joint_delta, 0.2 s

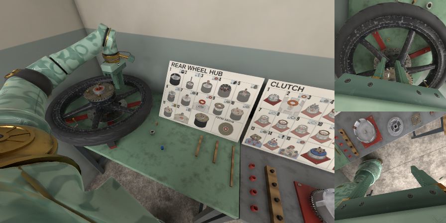R joints 30 137 -22 114 161 -93 29, 313 -477 341, 1 0 -100, 1 -100 0, 110. L joints 65 74 -42 83 -149 131 -116, 457 548 183, -1 1 -100, -95 -31 1, 26. Torso joints 293. Base. Head 35 45. Camera 151 46 531, 58 41 -71, 57 -82 0

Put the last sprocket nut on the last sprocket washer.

R501500499500500500500500 L431450519493513412592500 B500500500 E499500
